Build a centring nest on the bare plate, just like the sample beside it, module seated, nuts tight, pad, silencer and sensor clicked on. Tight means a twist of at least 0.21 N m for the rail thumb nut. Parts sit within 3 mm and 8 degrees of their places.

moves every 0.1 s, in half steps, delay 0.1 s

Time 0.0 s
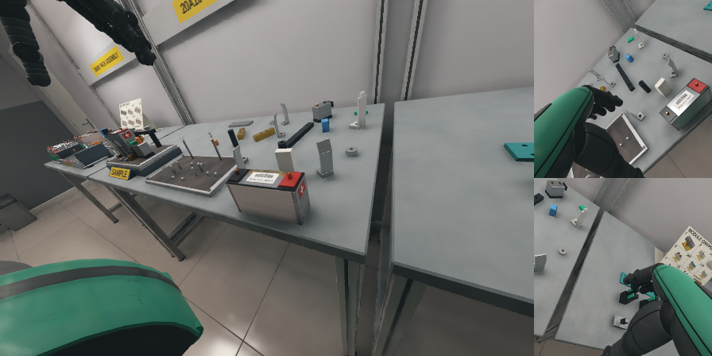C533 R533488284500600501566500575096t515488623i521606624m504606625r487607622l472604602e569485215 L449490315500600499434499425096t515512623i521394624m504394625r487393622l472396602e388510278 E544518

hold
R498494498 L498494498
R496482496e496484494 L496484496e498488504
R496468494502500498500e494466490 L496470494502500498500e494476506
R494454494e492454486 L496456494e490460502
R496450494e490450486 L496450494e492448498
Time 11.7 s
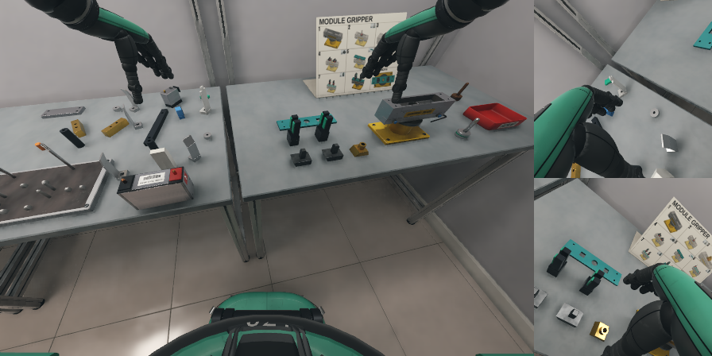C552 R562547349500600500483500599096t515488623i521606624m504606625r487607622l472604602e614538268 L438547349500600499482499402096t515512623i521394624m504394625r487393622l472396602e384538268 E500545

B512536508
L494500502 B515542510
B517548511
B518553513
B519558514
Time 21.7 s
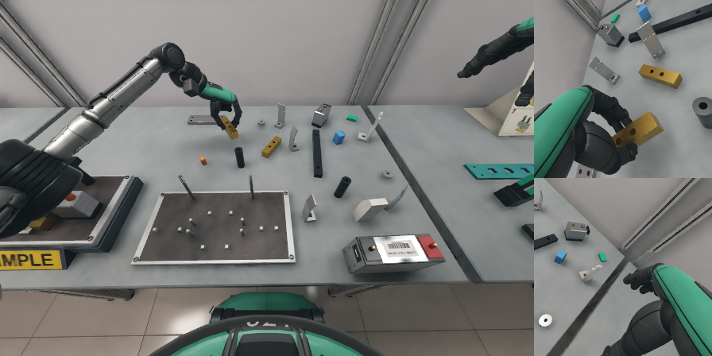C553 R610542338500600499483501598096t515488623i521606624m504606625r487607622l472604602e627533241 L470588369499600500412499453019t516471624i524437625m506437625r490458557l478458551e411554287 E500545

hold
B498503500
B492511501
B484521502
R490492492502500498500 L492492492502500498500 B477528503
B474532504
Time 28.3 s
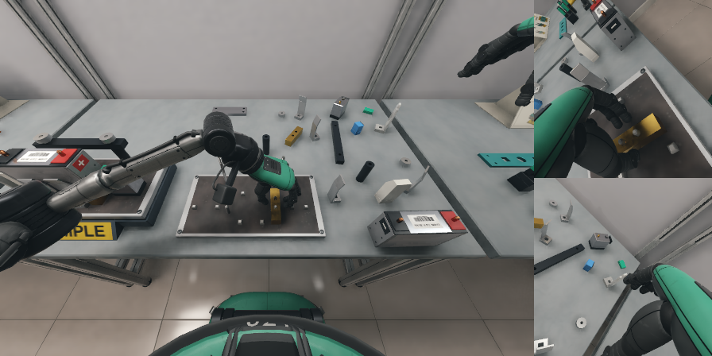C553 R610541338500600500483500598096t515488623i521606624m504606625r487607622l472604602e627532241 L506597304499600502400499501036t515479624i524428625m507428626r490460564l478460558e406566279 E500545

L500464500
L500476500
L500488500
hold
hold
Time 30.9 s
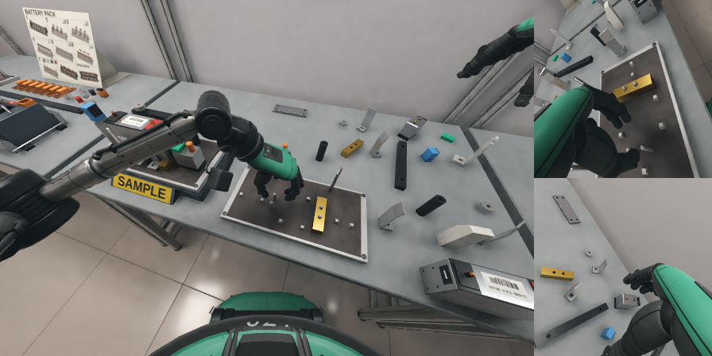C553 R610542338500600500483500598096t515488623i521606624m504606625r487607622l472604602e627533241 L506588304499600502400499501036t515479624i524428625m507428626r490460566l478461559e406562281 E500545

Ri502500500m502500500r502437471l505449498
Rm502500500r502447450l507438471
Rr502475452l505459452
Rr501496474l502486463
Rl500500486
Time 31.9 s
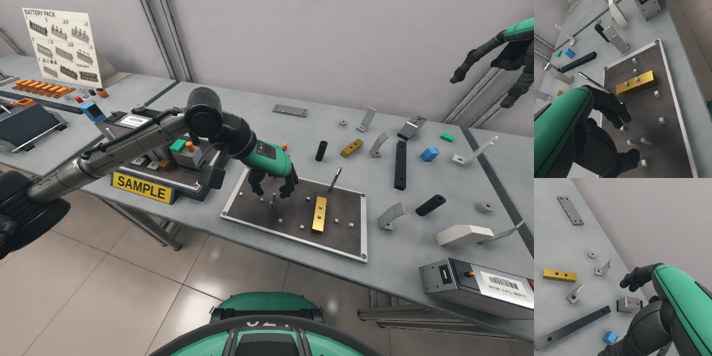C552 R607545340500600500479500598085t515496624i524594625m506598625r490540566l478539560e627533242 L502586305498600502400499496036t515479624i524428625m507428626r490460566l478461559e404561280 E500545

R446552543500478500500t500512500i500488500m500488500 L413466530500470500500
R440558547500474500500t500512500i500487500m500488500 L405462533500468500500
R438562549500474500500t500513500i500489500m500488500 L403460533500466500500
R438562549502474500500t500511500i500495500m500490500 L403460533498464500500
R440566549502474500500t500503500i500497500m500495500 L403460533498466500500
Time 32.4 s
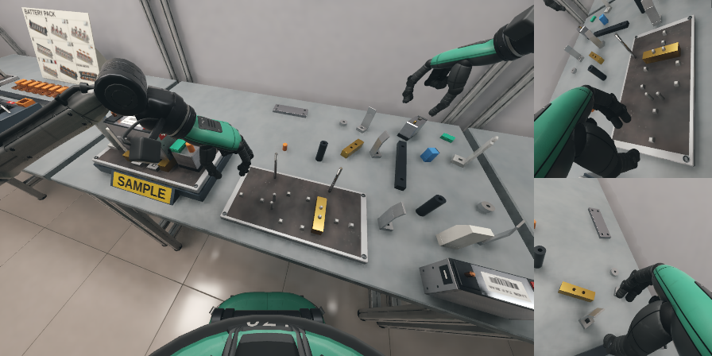C553 R592560351500600499458501591048t515514624i524576625m506579625r490540566l478539560e623540253 L477577312499600502406499466036t515479624i524428625m507428626r490460566l478461559e387553266 E500545

R444570547502476502500t500502500i500499500m500497500 L402458535500466500500
R448576541502478502500t500502500i500498500 L402458535500466500500
R456582534500482500500t501511498i499494499m500494498r500500498l501500498 L401460533500466500500
R467582528502486500500t500501500i500499500m500499500r500501500l501500500e481524523 L401460533500466500500
R479580517502490500500i500502500r500500501 L403460533498466500500
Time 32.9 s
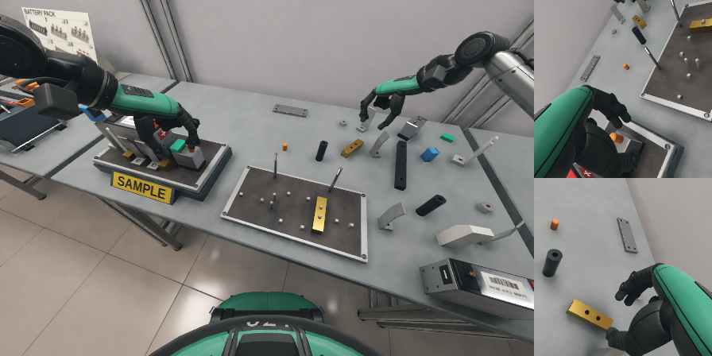C553 R577581362500600499440501580034t516523624i523571625m506572624r490540565l479539559e616549264 L450566320499600501422500438036t515479624i524428625m507428626r490460566l478461559e376542249 E500545

R488566509t499496501r500500501l500500501 L404458535498464500500
R496552502 L404458535500464500500
R500532500 L401460533500466502500
L401460533500466502500
R500502500 L401460533500466500500
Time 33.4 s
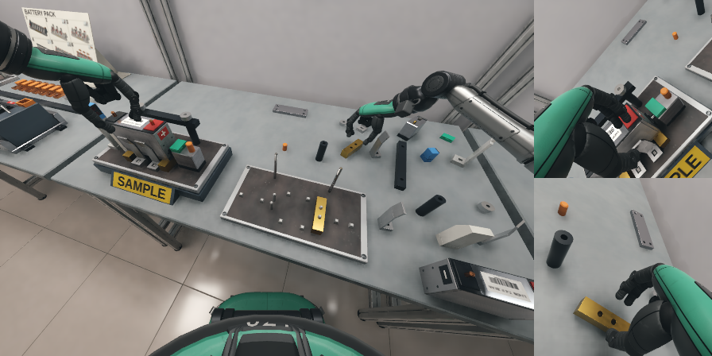C553 R575595363500600500437500578040t515519624i524574625m506574625r490540566l479539560e613554265 L423555329499600500446499416036t515479624i524428625m507428626r490460566l478461559e373534239 E500545

L401460533500466500500
L407462532500466502500
L415466530500468502500
L431472523500474500500
L449478516500482500500
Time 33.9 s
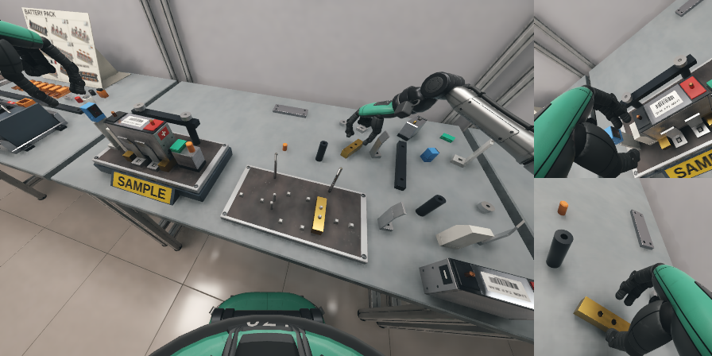C553 R575596363500600500437500578040t515519624i524574625m506574625r490540566l479539560e613554265 L398545336500600499475499403036t515479624i524428625m507428626r490460566l478461559e373534240 E500545

L469486512500490502500e503498512
L486494507500494502500
hold
hold
hold
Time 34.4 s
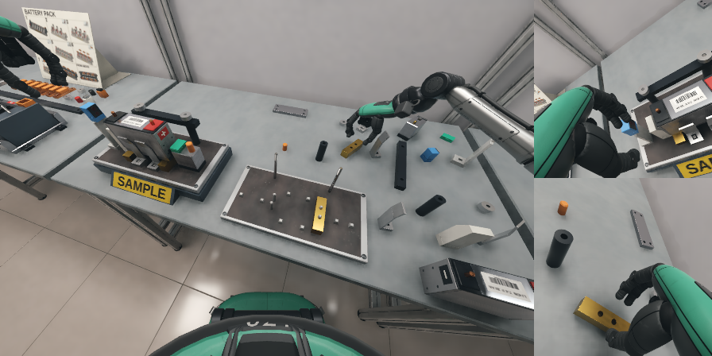C553 R575595363500600500437500578040t515519624i524574625m506574625r490540566l479539560e613554265 L392543338500600499482499402036t515479624i524428625m507428626r490460566l478461559e373534242 E500545

R498518498500500498500
R496536498
R496542498500500498500
R500534500
R500520500
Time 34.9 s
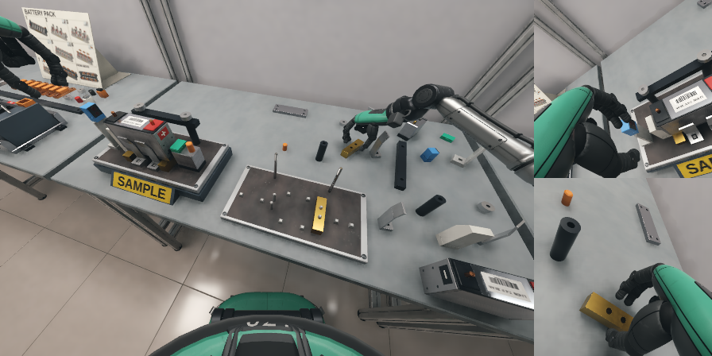C553 R574603363501600500437501578040t515519624i524574625m506574625r490540566l479539560e613556265 L392543338499600499482499402036t515479624i524428625m507428626r490460566l478461559e373534242 E500545

L500498498
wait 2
R500500500
hold
Rt500506500i500496500m500495500
hold
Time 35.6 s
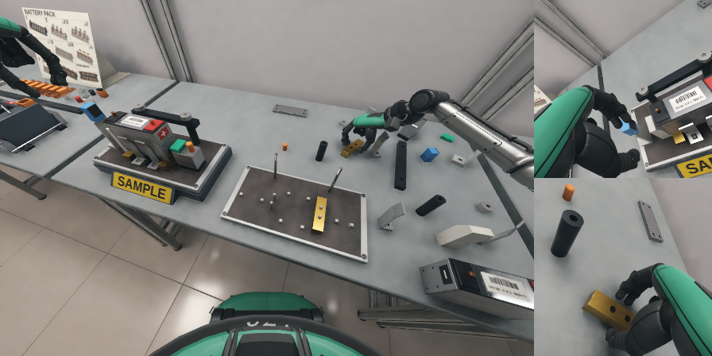C553 R574604363501600500437501578040t515519624i524574625m506574625r490540566l479539560e613557265 L392542338499600499482499402036t515479624i524428625m507428626r490460566l478461559e373534242 E500545

Rt500506500i500496500m500495500
Rt500505500i500496500m500495500
Rt500504500i500496500m500495500
Rt500504500i500496500m500495500
Rt500505500i500496500m500495500
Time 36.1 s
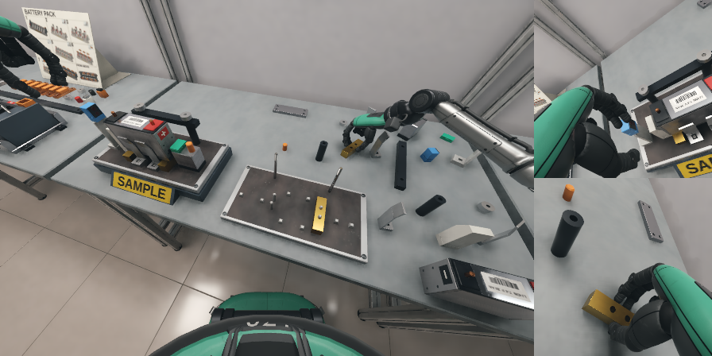C553 R574604363501600500437501578024t515528625i524568625m506566625r490540566l479539560e613557265 L392542338499600499482499402036t515479624i524428625m507428626r490460566l478461559e373534242 E500545

Rt500499500i500496500m501500500
Ri500496500m500500499
Rt500506498i500499499m500496498
Rt501515496i499495498m499492497r500500498l500500498
Rt502523493i499491497m499489496r500500497l501500497
Rt502523493i499490497m500489496r500500497
Rm500488496r500500497l501501497
Ri498490497r500500497
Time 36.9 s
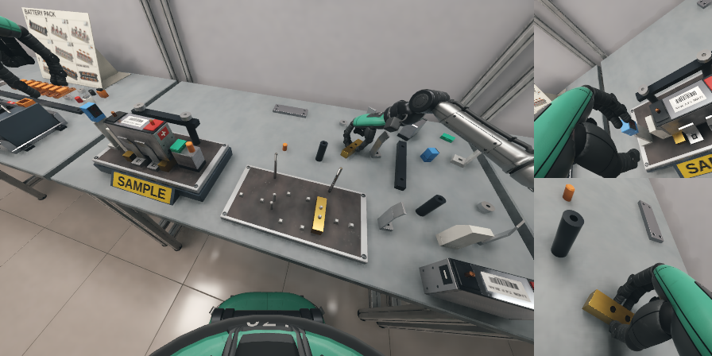C553 R574604363501600500437501578019t515530624i524564625m506564625r490540563l479539557e613557265 L392542338499600499482499402036t515479624i524428625m507428626r490460566l478461559e373534242 E500545

Rr500500497l500500498
Rr500500497l500500498
hold
Rr500501497l500501498
hold
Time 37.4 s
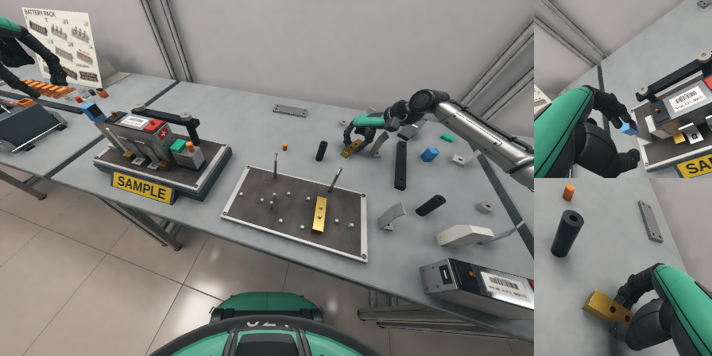C553 R574604363501600500437501578019t515530624i523564625m507564625r490540559l479540553e613557265 L392542338499600499482499402036t515479624i524428625m507428626r490460566l478461559e373534242 E500545

R500488500
R500472500m499488495r500501499l500501499
R500456500
R500454498
R500464498r499501499l500501499
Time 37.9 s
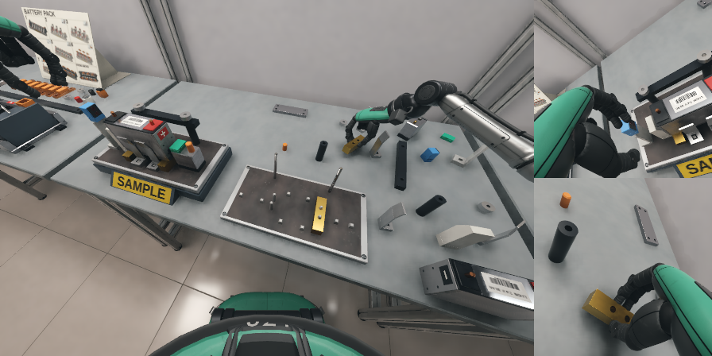C553 R574599363501600500437501578019t515530624i523564625m506564626r490541557l478541552e613555265 L392542338499600499482499402036t515479624i524428625m507428626r490460566l478461559e373534242 E500545

hold
R500492500
hold
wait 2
R498496498
hold
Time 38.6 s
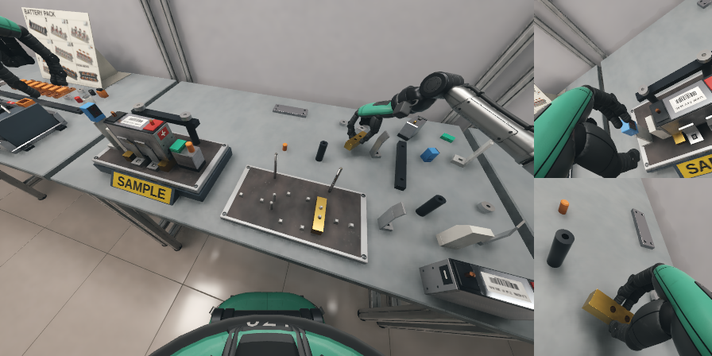C553 R574595363501600500437501578019t515530624i523564625m506564626r490542556l478542551e613554265 L392542338499600499482499402036t515479624i524428625m507428626r490460566l478461559e373534242 E500545

R498496498
hold
hold
hold
R496474496500498500500
R488452491500496500500
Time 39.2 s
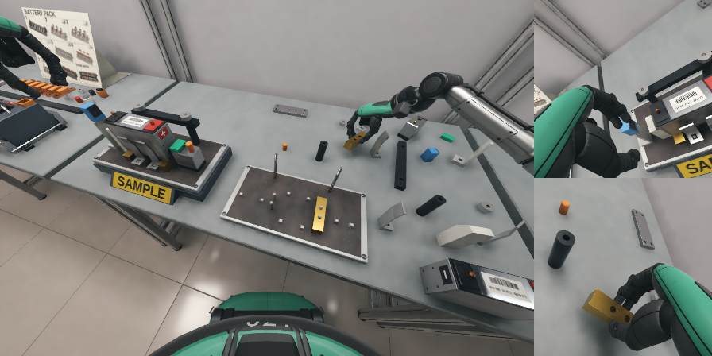C553 R574595363501600500437501578019t515530624i523564625m506564626r490542556l478542551e613554265 L392542338499600499482499402036t515479624i524428625m507428626r490460566l478461559e373534242 E500545

R467442476500492500500
R446444459500488500500
R427456445500484500500e512484489
R415470438500480500500t501522492i499491497r500501500
R411482434500478500500
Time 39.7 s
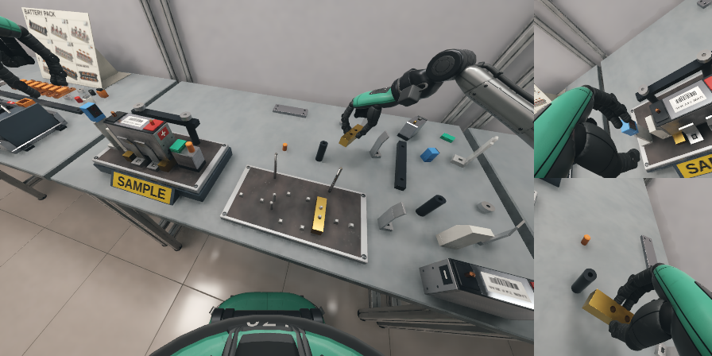C553 R561582353502600501429501571019t515530624i523564625m506564626r490542556l478542551e615551264 L392542338499600499482499402036t515479624i524428625m507428626r490460566l478461559e373534242 E500545

R411488434500478500500
R411492434500478500500
R411492434498478500500
R411490434498478500500
R411490434500478500500
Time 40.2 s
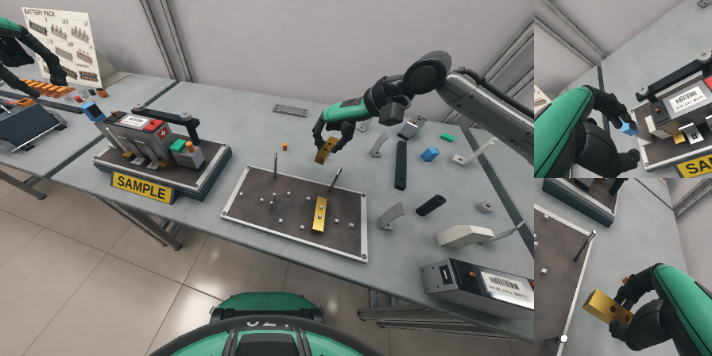C553 R538580334502600502416501555019t515530624i523564625m506564626r490543556l478542551e616551263 L392542338499600499482499402036t515479624i524428625m507428626r490460566l478461559e373534242 E500545

R411492434500480500500e483506525
R411492434500480500500e477506531
R413496434500478500500e472512533
R415506436500478500500e468518534
R425524446500482500500t501521493i499491498m499487494e469522528
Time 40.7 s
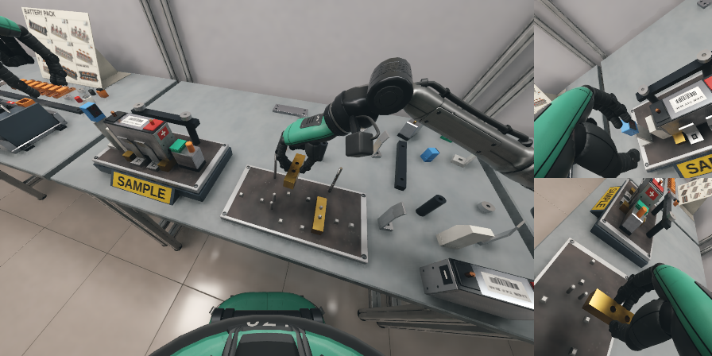C553 R514579316502600503407501537019t515530624i523564625m506564626r490543556l478542551e610554270 L392542338499600499482499402036t515479624i524428625m507428626r490460566l478461559e373534242 E500545

R442538457500486500500
R467542474
R487538489498498502500
R498522498
R502506500
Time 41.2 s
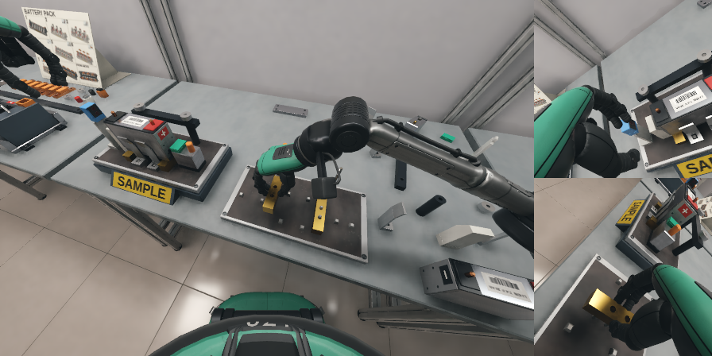C553 R504588307502600502404501529019t515530624i523564625m505564626r490543556l478542551e604560273 L392543338499600499482499402036t515479624i524428625m507428626r490460566l478461559e373534242 E500545

hold
hold
R498498502500498504500
R498500506498498506500
R500506504
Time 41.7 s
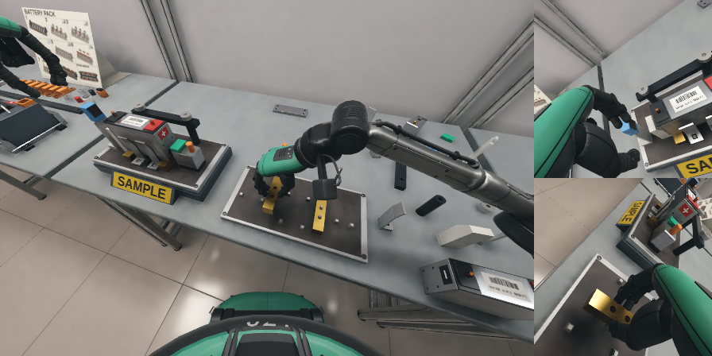C553 R504590308500600502404499528019t515530624i523564625m505564626r490543556l478542551e604561273 L392542338499600499482499402036t515479624i524428625m507428626r490460566l478461559e373534242 E500545

R502512502
R500518500
R500522500
R500526500
R500526500
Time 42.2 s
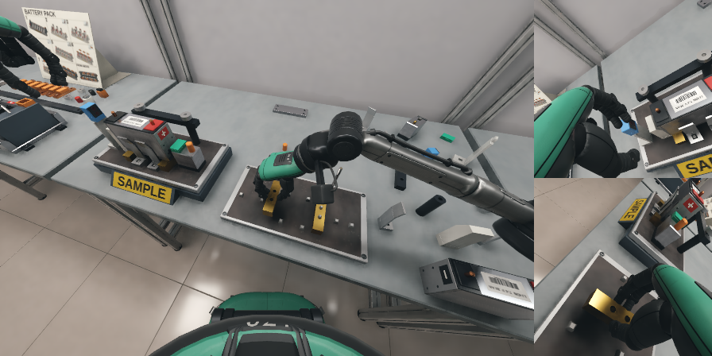C553 R504595308499600501404499528019t515530624i523564625m505564625r490543556l478542551e605562271 L392542338499600499482499402036t515479624i524428625m507428626r490460566l478461559e373534242 E500545

R500522500t500521493i499491497m500487494
R500516500
R500508500
hold
hold
R500504500t500511497i500496499m500493497
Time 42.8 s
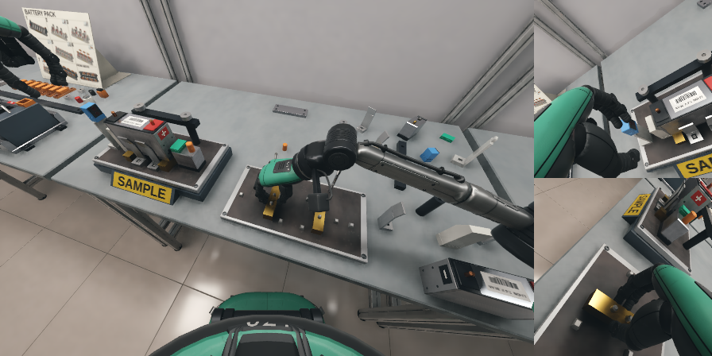C552 R504600308499600501404499528019t515530624i524564625m506563625r490543556l478542551e605564270 L392542338499600499482499402036t515479624i524428625m507428626r490460566l478461559e373534242 E500545

Rt501500500i500499500m500499500
Rt500499500i500501500m500501500
Rt500499500i500502500m500502500
R502502500t500499500i500503500m500502500
Rt500498500i500503500m500503500
Rt500493500i500507500m500507500r500499504l500498503
Ri500505500l500499503
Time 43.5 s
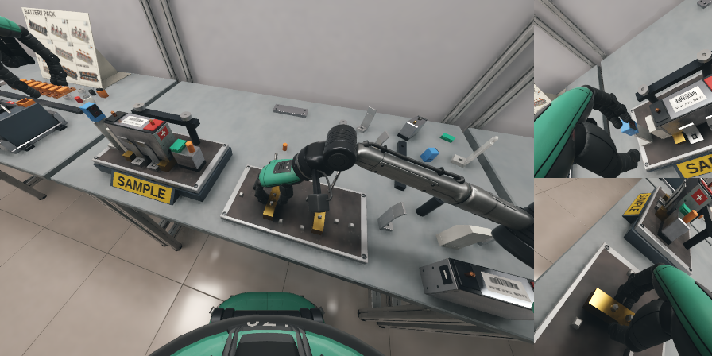C553 R504600308499600501404499528025t515527625i524567625m506566625r490543556l478542551e605564270 L392542338499600499482499402036t515479624i524428625m507428626r490460566l478461559e373534242 E500545

Rt500496500r500498507l500499503
Rl501498504
Rr500501503
Rr500500502l501499503
R500488500r500500502
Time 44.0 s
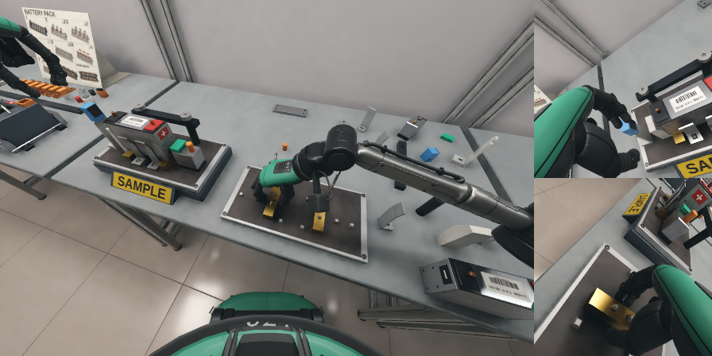C553 R504600308499600501404499528036t515521625i524572625m506573625r490541563l478539556e605564270 L392542338499600499482499402036t515479624i524428625m507428626r490460566l478461559e373534242 E500545

R500466498l500500502
R500446498r500499501
R498432498r500499501l500500502
R498432500
R500444500
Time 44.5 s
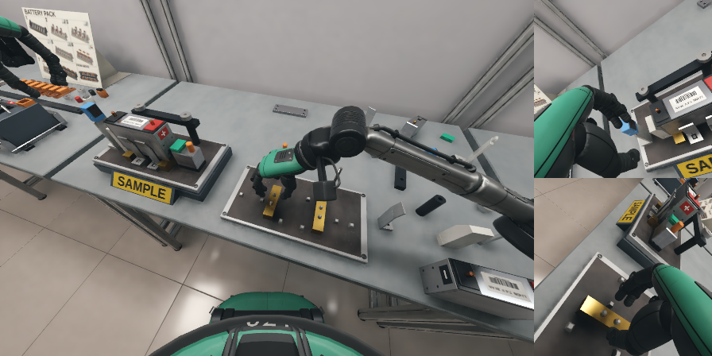C553 R504592308499600502404499528036t515521625i524572625m506573625r490540566l478539559e604561272 L392542338499600499482499402036t515479624i524428625m507428626r490460566l478461559e373534242 E500545

R500464500
R500484500
hold
hold
hold
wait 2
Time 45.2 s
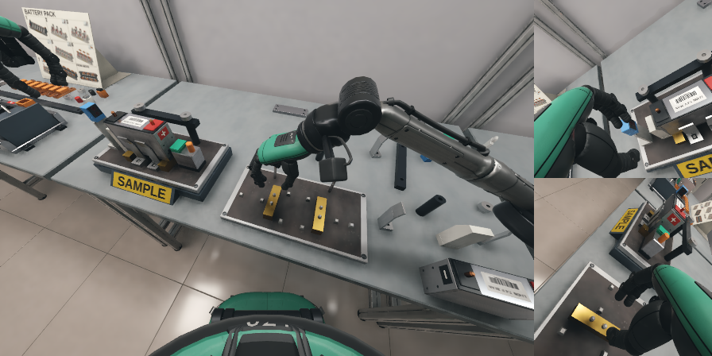C553 R504582308499600501404499528036t515521625i524572625m506573625r490540566l478539560e603559275 L392542338499600499482499402036t515479624i524428625m507428626r490460566l478461559e373534242 E500545

hold
R502500500
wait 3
B502502501
B508506501
B516512500
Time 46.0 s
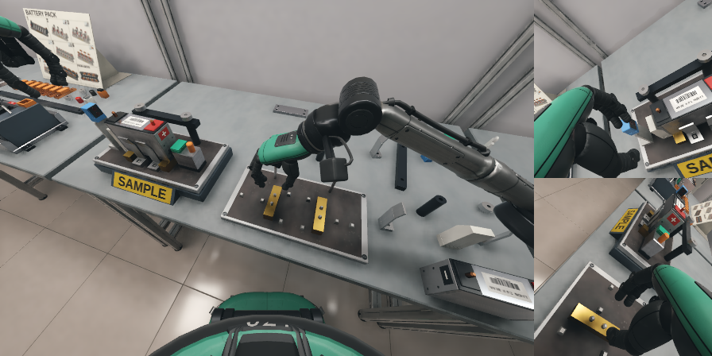C552 R504582308499600501404498528036t515521625i524572625m506573625r490540566l478539560e603559275 L392542338499600499482499402036t515479624i524428625m507428626r490460566l478461559e373534243 E500545

B523519500
B529524500
B534527500
B536529500
R500500500 B536529500
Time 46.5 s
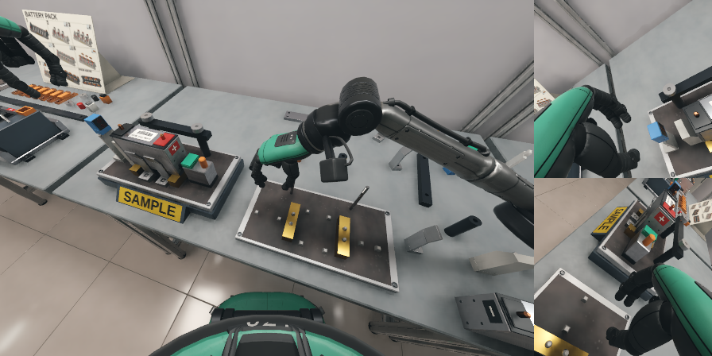C552 R504582308499600501404499528036t515521625i524572625m506573625r490540566l478539560e605559273 L392543338499600499482499402036t515479624i524428625m507428626r490460566l478461559e375534240 E500545

B534527500
B530524500
B524520500
B517514500
B509507500
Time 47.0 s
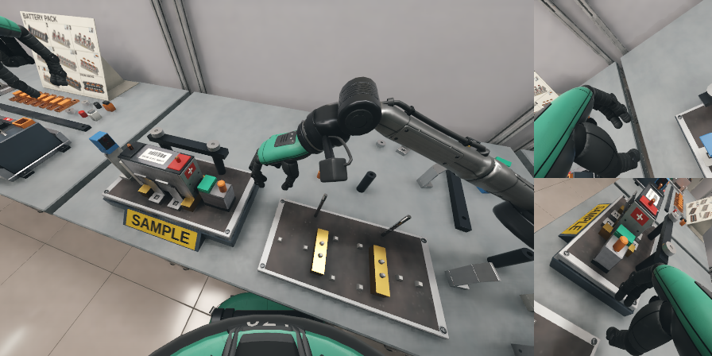C553 R504582308499600501404499528036t515521625i524572625m506573625r490540566l478539560e605559273 L392543338500600499482499402036t515479624i524428625m507428626r490460566l478461559e375534241 E500545

hold
hold
hold
hold
hold
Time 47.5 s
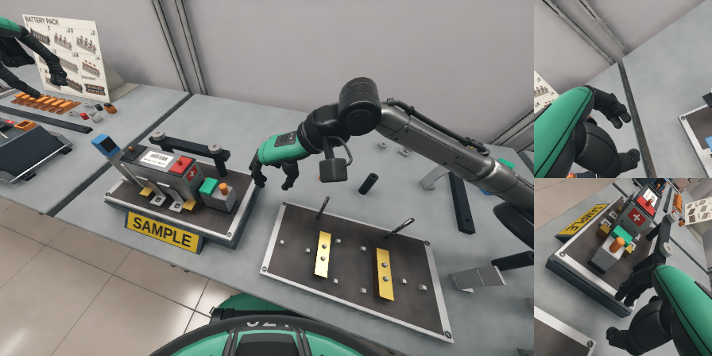C552 R504582308499600501404498528036t515521625i524572625m506573625r490540566l478539560e603559275 L392542338499600499482499402036t515479624i524428625m507428626r490460566l478461559e373534243 E500545

hold
hold
R513502515500510500500
R524506537500522500500t500494500i500506500m500506500
R537512556500532500500t500488500i500512500m500511500
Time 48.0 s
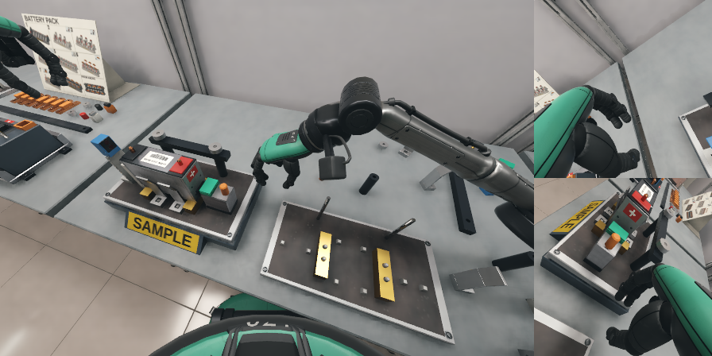C552 R505582311499600501406499533037t515521625i524572625m506573625r490540566l478539560e604559274 L392542338499600499482499402036t515479624i524428625m507428626r490460566l478461559e373534242 E500545

R545514570500538500500t500486500i500514500m500514500
R552514580500544500500m500509500
R554516583500548500500
R556516585500550498500
R556516587500550498500
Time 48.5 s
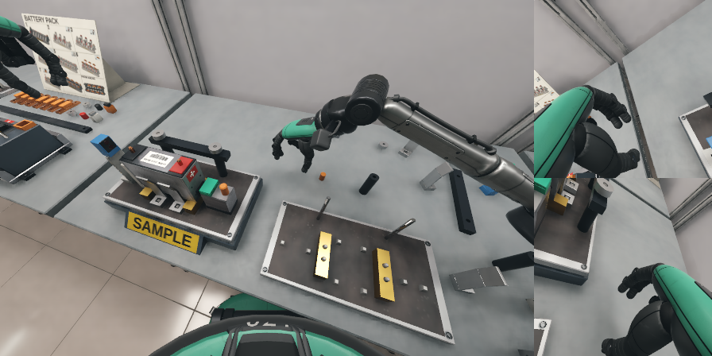C553 R518587332499600500426499567066t515507625i524587625m506587626r490540566l478539560e606558272 L392542338499600499482499402036t515479624i524428625m507428626r490460566l478461559e373534242 E500545

R556516589502550498500
R556516589502550498500
R556516587502550500500
R556516587502550500500e479498523
R556516587502550498500
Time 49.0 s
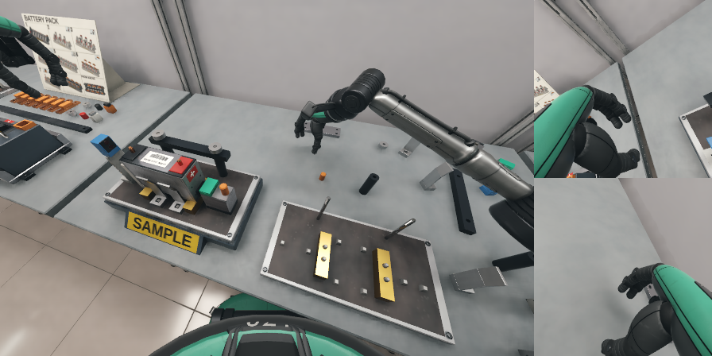C553 R532591356500600500464500593066t515506625i524587625m506587626r490540566l478539560e603559275 L392542338499600499482499402036t515479624i524428625m507428626r490460566l478461559e373534242 E500545

R556516589502552498500
R556518589500552498500
R556516587500550498500
R550514580502544498500
R543512570502538498500
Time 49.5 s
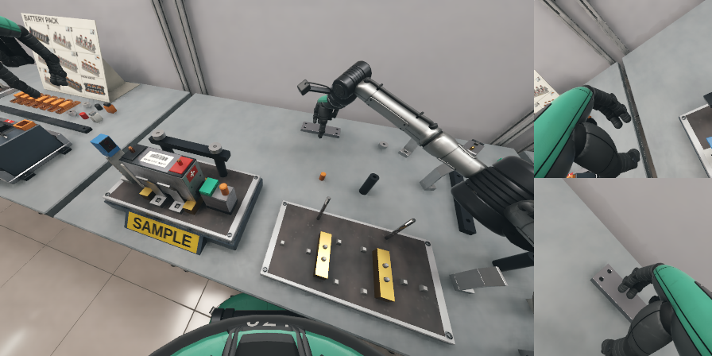C553 R547596380501600498511501599066t515506625i524587625m506587626r490540566l478539560e592559284 L392542338499600499482499402036t515479624i524428625m507428626r490460566l478461559e373534242 E500545

R535508554502532498500
R524504539502524498500
R511502519
R502500506
R500498500502500500500
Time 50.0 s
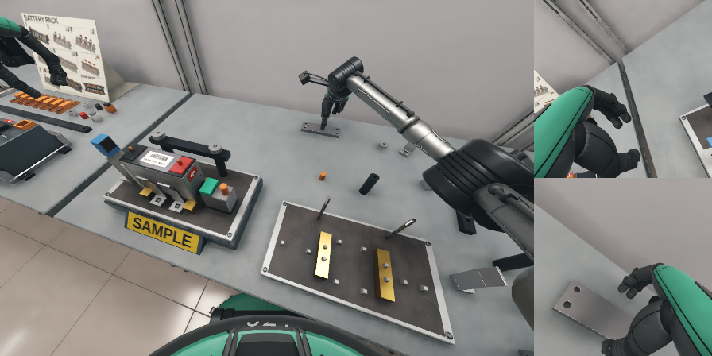C553 R553598391501600498531501595066t515506625i524587625m506587626r490540566l478539560e581556290 L392542338499600499482499402036t515479624i524428625m507428626r490460566l478461559e373534242 E500545

hold
R498502500
R494518502
R492536502
R496542500
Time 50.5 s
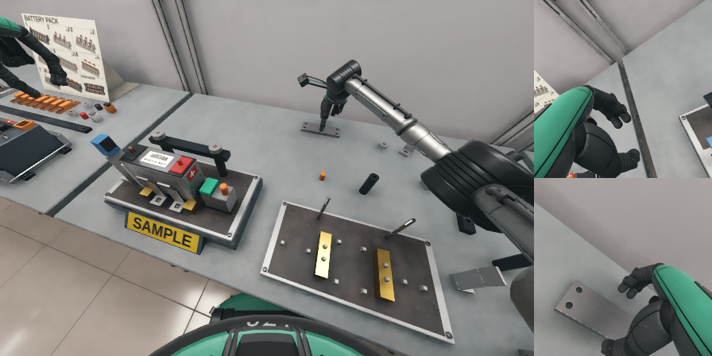C553 R552601392501600499531500595066t515506625i524587625m506587626r490540566l478539560e581557290 L392542338499600499482499402036t515479624i524428625m507428626r490460566l478461559e373534242 E500545

R500536500e500506496
R500520500502500500500
hold
hold
hold
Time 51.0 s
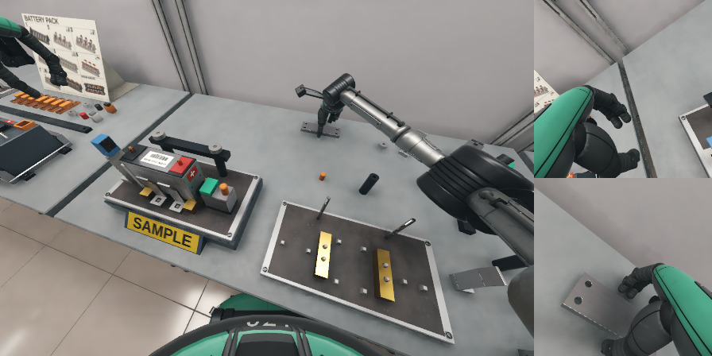C552 R552607392501600500531499595066t515506625i524587625m506587625r490540566l478539560e580558290 L392542338499600499482499402036t515479624i524428625m507428626r490460566l478461559e373534242 E500545

Rt500501500i500497500m500497500
Rt500503500i500495500m500495500
hold
Rt500504500i500495500m500495500
Ri500495500m500495500
Rt500503500i500495500m500495500
Rt500504500i500495500m500495500
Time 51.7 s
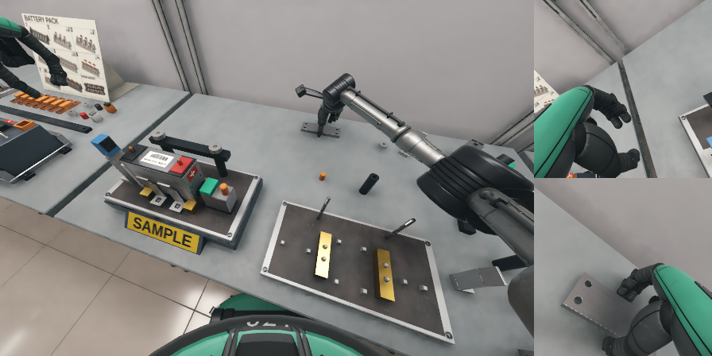C552 R552607392501600500531500595056t515509625i524580625m506581625r490540566l478539560e580558290 L392542338499600499482499402036t515479624i524428625m507428626r490460566l478461559e373534242 E500545

Ri500495500m500495500
Rt500504500i500495500m500495500
Rt500504500i500501500m500495500
Rt500501500i500499500m500499500
Rt501509499i499495499m500496499r500500499l501500499
Rt501518497i499490498m500492497r500500497l501500497
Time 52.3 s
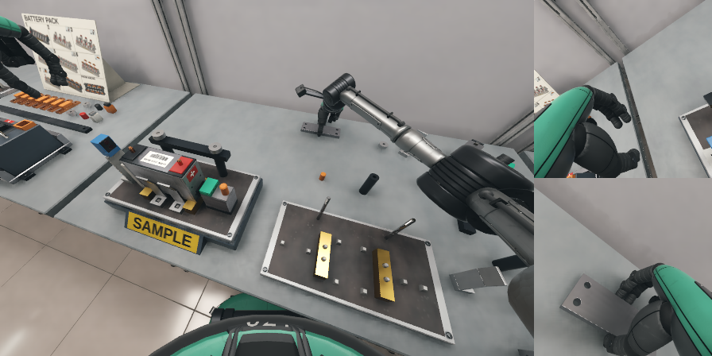C553 R552607392501600500531500595048t515512625i524576626m506575626r490540566l478539560e580558290 L392542338499600499482499402036t515479624i524428625m507428626r490460566l478461559e373534242 E500545

Rt501523496i499489498m500489497
Rr500500497l501500497
Rt501523496i499488498m500488497r500500497l501500497
hold
R502492500r500500497l500500498
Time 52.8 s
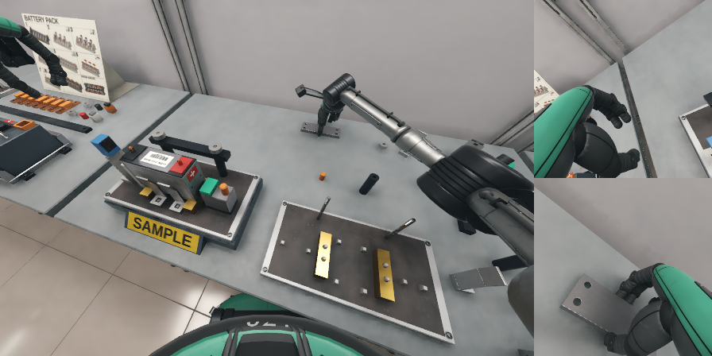C553 R552607392501600500531500595045t515514624i524574625m506574625r490540562l479539555e580558290 L392542338499600499482499402036t515479624i524428625m507428626r490460566l478461559e373534242 E500545

R500474500r500500497l500500498
R500452500
R498436500t502523496r500501498l500501498
R500424498
R500418498
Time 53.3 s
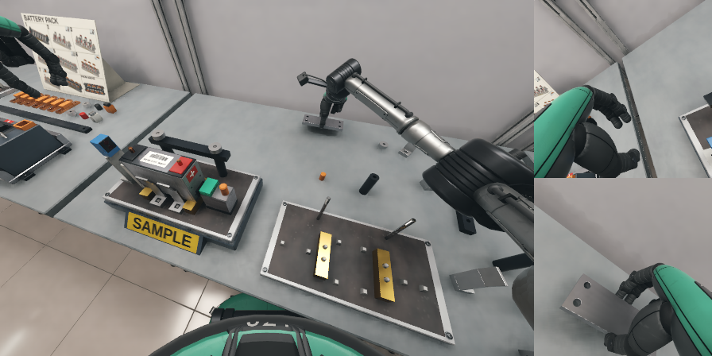C553 R552597391501600500531500595045t515514624i524574625m506574625r490540558l479540552e581556290 L392542338499600499482499402036t515479624i524428625m507428626r490460566l478461559e373534242 E500545

R500420500r500501499l500501499
R500430500
R498442498
R498454498r499501499l500501499
R500468500
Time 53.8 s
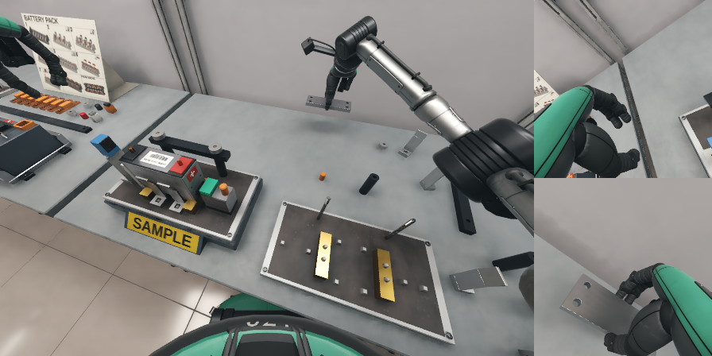C553 R552579391501600500531500595045t515514624i524574625m506574625r490541557l478541551e581549292 L392542338499600499482499402036t515479624i524428625m507428626r490460566l478461559e373534242 E500545

hold
Rr500502499
hold
hold
B500498496
B499493483
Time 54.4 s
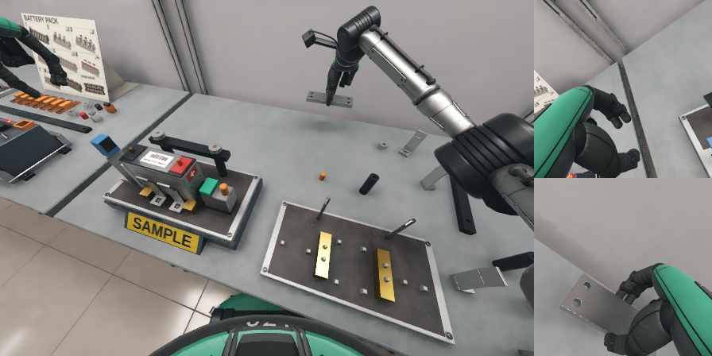C553 R552576392501600500531500595045t515514625i524574625m506574625r490543555l478542550e581547293 L392542338499600499482499402036t515479624i524428625m507428626r490460566l478461559e373534242 E500545

B497486465
B495480450
B494476441
B494475437
B494476440
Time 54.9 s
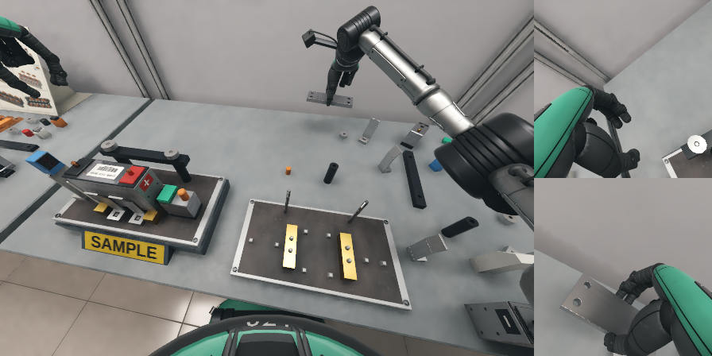C553 R552576392501600500531500595045t515514625i524574625m506574625r490543555l478542550e581547293 L392543338500600499482499402036t515479624i524428625m507428626r490460566l478461559e373534242 E500545

B495479448
B496485461
B498492479
hold
hold
